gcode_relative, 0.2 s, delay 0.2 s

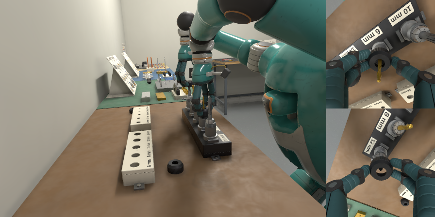R 371 -275 1021, 0 0 -100, 84 55 0, 33, tips 0 -26 145, 12 24 146, -12 25 146. L 373 -41 968, 0 -2 -100, 62 79 -1, 33, tips 0 25 145, 12 -25 146, -12 -24 147. Base. Camera 541 636 1175, -6 -96 -27, -99 8 -7

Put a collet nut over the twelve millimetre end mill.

T1 G91 G1 X-0.1 Y0.1 Z-4.6 A0.0 B0.0 C0.0 S18.3
T2 G91 G1 X0.0 Y0.0 Z0.0 A0.0 B0.0 C0.0 S18.2
